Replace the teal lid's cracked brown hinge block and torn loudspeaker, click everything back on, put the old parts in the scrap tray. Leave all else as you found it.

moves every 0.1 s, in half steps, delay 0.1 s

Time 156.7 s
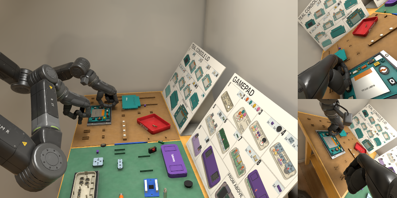C524 R432619465500600500583500556000t521544580i517547624m506543574r490540566l478538560e430606382 L451633521501600500402501483000t517460605i519450606m507456570r490460562l479461556e353605536

L497514498m500500497r500500497l500499498
L497504498m500500497l501499498
L497496498m500500497r500499497l500499498
L497486498m500500497l500499498
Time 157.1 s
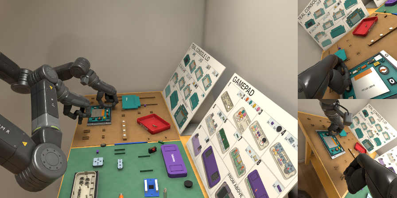C524 R433619465500600500583500556000t521544580i517547624m506543574r490540566l478538560e430606382 L451633521501600500402501483000t517459606i519449607m507456567r490460559l479460554e353605536

L498482499m500500497r500499498
Lm500499498r500499498l500499498
Lt503485490m500499498
Lr499499499
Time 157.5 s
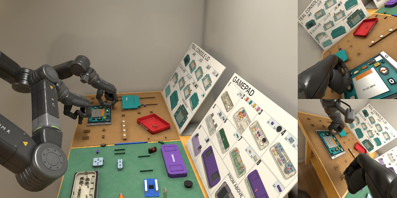C524 R433619465500600500583500556000t521544580i517547624m506543574r490540566l478538560e430606382 L451631521500600500402500483000t517459606i519450607m507455563r490459557l478458551e354604537

Lr499498499
L498496499r500499500
L499484497t502490494i502508494m500500502r500500502l500501501
L498474496500504500500t501499498i500498498m499501507r500502506l501502505
L498476489500514500500t500506500i499491500m499501507l500501506
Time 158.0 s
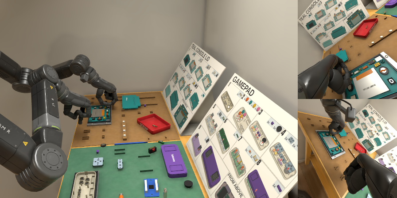C524 R433619465500600500583500556000t521544580i517547624m506543574r490540566l478538560e430606382 L451630521500600500402500483000t517459606i519450607m507455563r490457556l478458551e354604537

L495486482500526500500t500508501i499490501m500501509r500502507l501502507
L493492474500534500500t500507501r500501505
L493494471500538500500m500501504r500501503
L492496468500540500500m500500502r500500502l500500501
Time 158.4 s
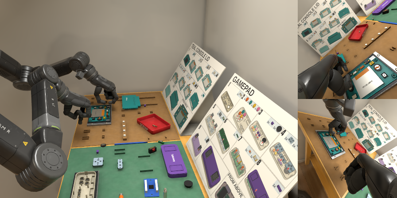C524 R433619465500600500583500556000t521544580i517547624m506543574r490540566l478538560e430606382 L450627517500600500400500500004t517466606i518440608m507456573r490460565l479461559e354602539

L494496469500540500500
L494496469500540500500t500499500
L494496469500542500500
L491498470500542500500
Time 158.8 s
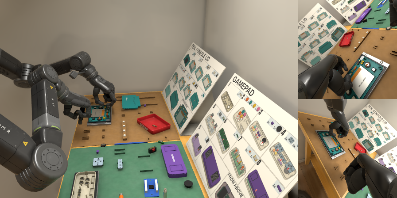C524 R433619465500600500583500556000t521544580i517547624m506543574r490540566l478538560e430606382 L449627512500600501404500528004t518466606i518439608m507456574r490460566l479461559e354600541

L491498470500540500500
L491498470498540499500
L492500468499540502500
L494498469499540502500
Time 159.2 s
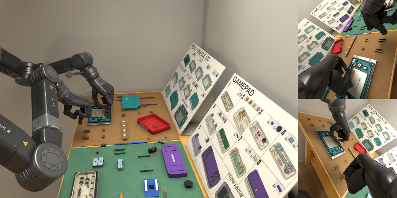C524 R433619465500600500583500556000t521544580i517547624m506543574r490540566l478538560e430606382 L447627506500600500415500553003t518466606i518439608m507456574r490460566l479461559e356598542

L494498469500540500500
L493500471500540500500
L491500470500540500500
L493502471500538500500
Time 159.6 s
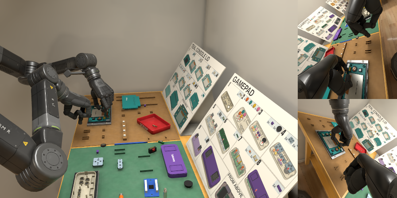C524 R433619465500600500583500556000t521544580i517547624m506543574r490540566l478538560e430606382 L446627501500600501430500572003t518466606i518439608m507456574r490460566l479461559e360597541

L493502474500534500500
L496502478500528500500
L495504482500522500500
L497506491500514500500
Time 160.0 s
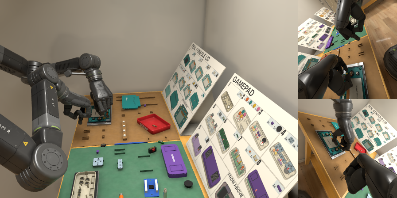C524 R433619465500600500583500556000t521544580i517547624m506543574r490540566l478538560e430606382 L445628496500600500451500587003t518466606i518439608m507456574r490460566l479461559e364597540

L498508496499508502500
L499506497
hold
hold
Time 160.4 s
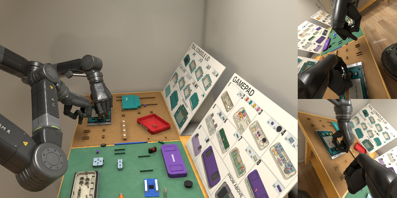C524 R433619465500600500583500556000t521544580i517547624m506543574r490540566l478538560e430606382 L445629495499600500455500589003t518466606i518439608m507456574r490460566l479461559e365597539

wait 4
L498506499
L498514499501500498500
L498518499
L499514497
